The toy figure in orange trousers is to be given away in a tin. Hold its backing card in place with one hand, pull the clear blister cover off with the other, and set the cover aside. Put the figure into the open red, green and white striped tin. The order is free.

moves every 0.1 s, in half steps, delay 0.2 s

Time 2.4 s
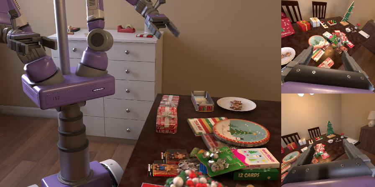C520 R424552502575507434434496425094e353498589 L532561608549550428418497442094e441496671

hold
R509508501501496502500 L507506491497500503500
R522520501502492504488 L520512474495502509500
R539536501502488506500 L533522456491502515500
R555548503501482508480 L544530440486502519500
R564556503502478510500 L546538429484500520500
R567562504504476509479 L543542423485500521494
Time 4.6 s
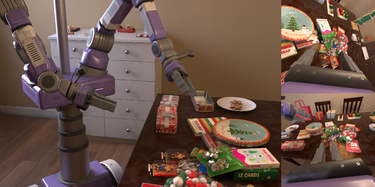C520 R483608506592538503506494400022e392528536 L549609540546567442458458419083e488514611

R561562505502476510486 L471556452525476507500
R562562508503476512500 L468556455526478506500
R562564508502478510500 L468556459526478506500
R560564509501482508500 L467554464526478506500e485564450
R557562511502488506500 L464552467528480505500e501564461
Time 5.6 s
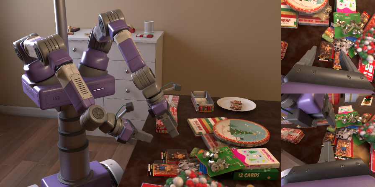C520 R513640511582548530534501406000e422563533 L532636519550586497497499400075e473546578

hold
R500500500
hold
R500504500 L500504500
R500516500e503514501 L500516500e503516501
R500534500e503532501 L500532500e503534501
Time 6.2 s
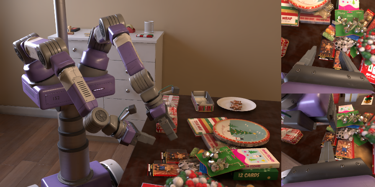C520 R513640511582548529533500406000e423564533 L532637519550586499497500400075e473547577

R500546500e500544500 L502544499e500544500
R499544498e500542500 L502544499e500544500
R499538498e500538500 L500540500e500540500
R500526500e498526501 L498526501e501530502
R500510500 L500510500e501512502
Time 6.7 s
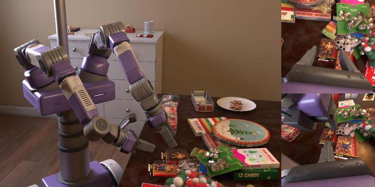C520 R513651511582548529533500406000e423575534 L532647519550586499497500400075e473558577

Le500502500
hold
hold
hold
R515506505 L503512501
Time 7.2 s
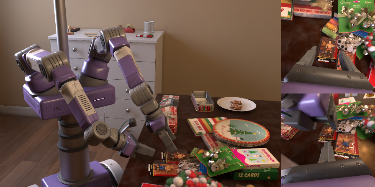C520 R513653512582548529533500406000e423576534 L532649519550586499497500400075e473560577

R531510511 L506522500
R541514515 L506526500
R540516513 L504524500e515514500
R528516510 L500522500e516512502
R515516505 L500520500
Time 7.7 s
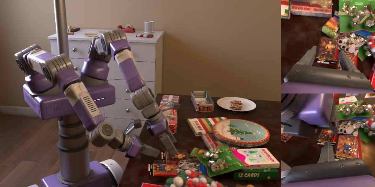C520 R521656514582548530533501406000e428582536 L533654519550586499497500400075e475563576

R508516503 L500520500
R503516503 L500516500
L500510500
R498508501 L500504500
hold
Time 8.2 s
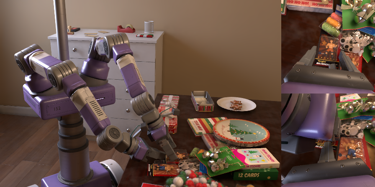C520 R524659515583548529533500406000e429586538 L533659519550586499497500400075e476566576

L502500499500500500492
hold
L500502500
hold
hold
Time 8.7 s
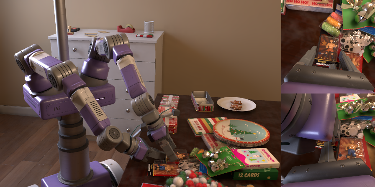C520 R524659515583548529533500406000e429586537 L533659519550586499497500400075e476566576

hold
hold
L500500500500500500492
hold
R498508501 L500500500500500500492
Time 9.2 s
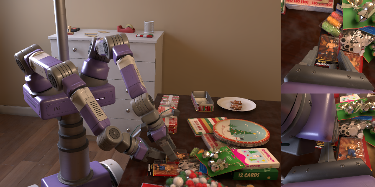C520 R524659515583548529533500406000e429586537 L533659519550586498497500400063e476566576

hold
L500500500500500500492
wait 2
R496516500 L500494500e513494505
R496524500 L500490500
R494528500499500503500 L502486499
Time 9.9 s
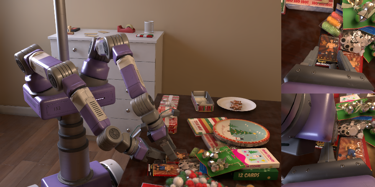C520 R524659515583547529533500406000e429587537 L533658519551586498497500400062e477566576

R494532500 L503488501
L503482501
R493532503 L502476504
L500476511
L501478513
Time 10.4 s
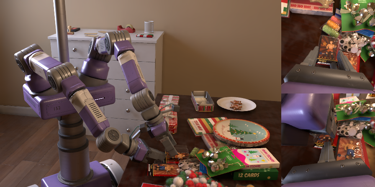C520 R524659514584546529533499406000e429588537 L533652521551586498497500400062e478562578

L501488508
hold
hold
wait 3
L505504496
hold
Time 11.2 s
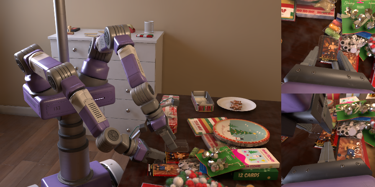C520 R524659514584545529533499406000e429588537 L533650522551586498497500400062e477557579

hold
hold
R494514502 L499500518501500502507
R492494501 L496498543
R472476490 L493494566
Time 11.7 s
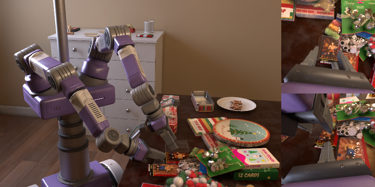C520 R523659514584546529533499406000e429587537 L533650524550587499497500400062e478556580

R448458474499500503510 L490494580
R435458465501500502509 L489506581
R439464465500500500528 L489524572
R452474468 L493538546
R459476474500498500540 L498540520
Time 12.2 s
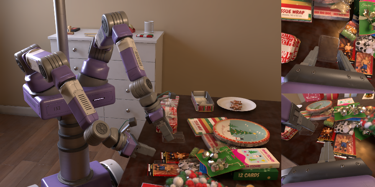C520 R509649507583548529533500406009e421575532 L531653545550587498497500400062e474544585

R462480477501498502540 L500534504500500500507
R463480479500500500540 L502524499500500500517
R464478476500500500538 L500514500
R464478476500500500540
R467480479
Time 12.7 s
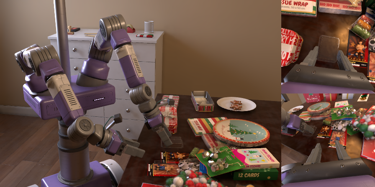C520 R500644501582549529533500406061e414569530 L530659546550587499497500400078e473549582

R471482482500500500519
R477488486e494490500
R483492492
R494496496
hold
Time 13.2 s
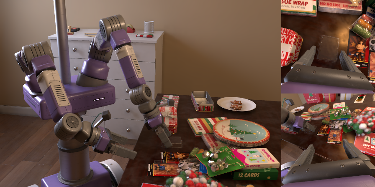C520 R492639497582549529533500406094e410565529 L530659546550587499497500400079e473549582

hold
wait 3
L498500501
L499498503
hold
hold
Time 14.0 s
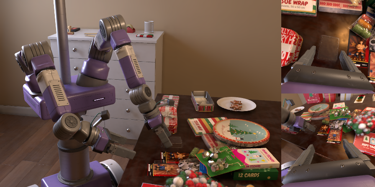C520 R492639497582549529533500406094e410566529 L530659546550587499497500400079e472548582

hold
L500480500
L500458496499500498479
L502450480
L504456459501500497463
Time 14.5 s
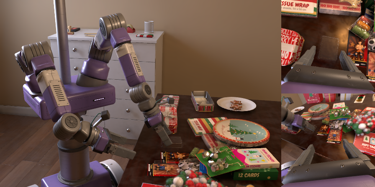C520 R492639497582549529533500406094e410566529 L530655546550586498497500400079e472545584

L511476433500498494500
L515494413499500492500
L514504409501500491500
L513504418501500493500
L508504438500500496500
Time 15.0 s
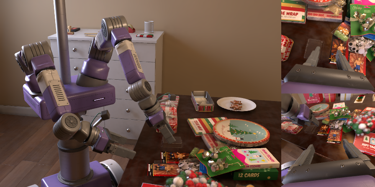C520 R492639497582549529533500406094e410566529 L533649525555583499498500400042e475553581

L506502458498500496500
L504500479
hold
L499500498
hold
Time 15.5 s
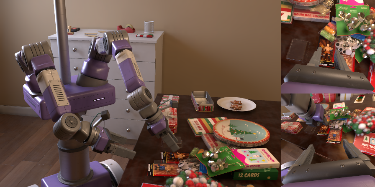C520 R492639497582549529533500406094e410566529 L535649517557582499498500400042e476562577

L500502500
L500516500
L497530499
L497534499500498500500
L499528498
L500526500
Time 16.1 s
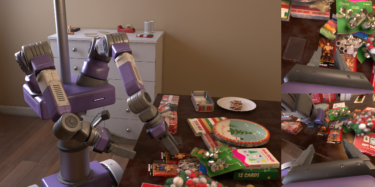C520 R492639497582549529533500406094e410566529 L534655517557582499499500400042e476566576

L500522500
L500514500
hold
hold
L500498500500500500495
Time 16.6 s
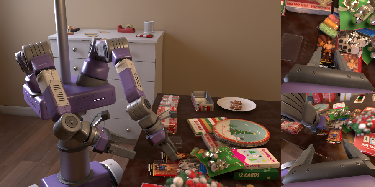C520 R492639497582549529533500406094e410566529 L534659517557582499499500400042e476570575

hold
hold
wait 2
L500500500500500500495
hold
L500500500500500500495
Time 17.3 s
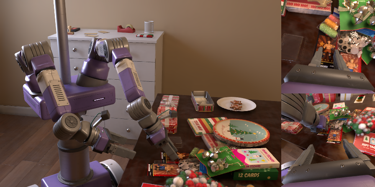C520 R492639497582549529533500406094e410566529 L534659517557582499499500400032e476569575

hold
L500500500500500500495
hold
hold
hold
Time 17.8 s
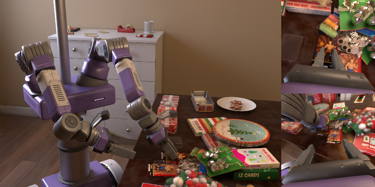C520 R492639497582549529533500406094e410566529 L534659517557582499499500400026e476569575

L500500500500500500495
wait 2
L500478500
L501452502
L504428514e492438517
L511418530500498500500
L520432552500490500500
R500500500 L529458573500478500500
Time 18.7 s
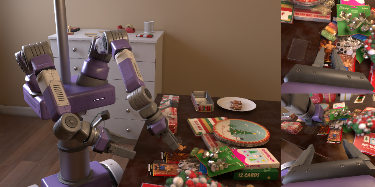C520 R492639497582549529533500406094e410566529 L536643522557582500500499400026e475557579

L535480587500470500500
L537492597502466499500
L539498603502464499500
L537498604500464500500
L537500604500464500500
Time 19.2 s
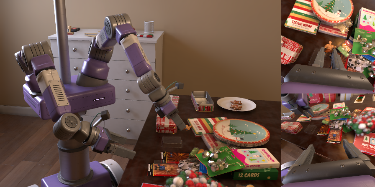C520 R492639497582549529533500406094e410566529 L544639545556582515526500403026e479546586

L537500604500464500500e519486520
L537498602501464502500e531488526
L537498602501464502500e541488535
L537498604500464500500e540490533
L537498602502464499500
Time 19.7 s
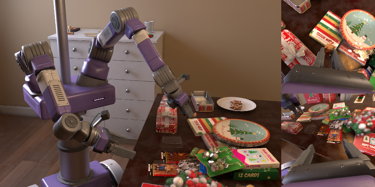C520 R492639496583549529533500406094e410566529 L555638573547582532557500418026e486541594

L536498600502466499500
L534500601500466500500e542498539
L537498602500464500500e547498545
L537498602500464500500
L536500600500464500500
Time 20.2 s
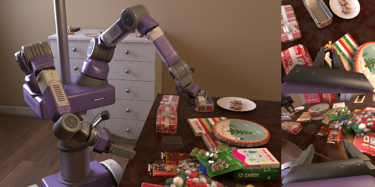C520 R492639497582549529533500406094e410566529 L566638604532582548583500445026e497540604

L534500601500466500500e544510549
L535498598500466500500e546512552
L536500600500466500500e544516553
L535506598500470500500e544520553
L535510598500474500500e541522556
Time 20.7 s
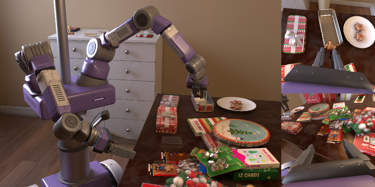C520 R492639497583549529533500406094e410566529 L575638632514582555597500475026e510543617

L535514592e536520554
L532518582500496500500
L526516561
L517512541
L509506520
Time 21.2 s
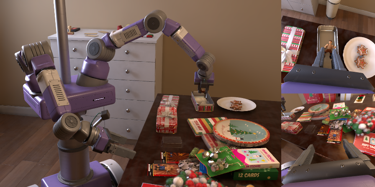C520 R492639497582549529533500406094e410566529 L583642652509582556599500484026e518549629

hold
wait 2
L500500500
L498502501
L498518501
L497534503
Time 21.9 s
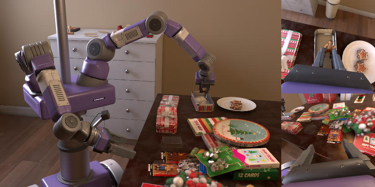C520 R492639497582549529533500406094e410566529 L584643655509582556599500484026e519549630

L499546503
L498548501
L499542498
L500530500
L500522500
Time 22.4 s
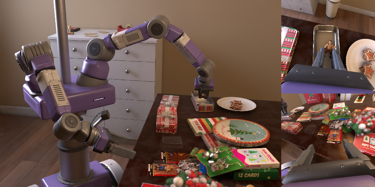C520 R492639497582549529533500406094e410566529 L583653655509582557599500484026e522556629

L500518500
hold
hold
hold
hold
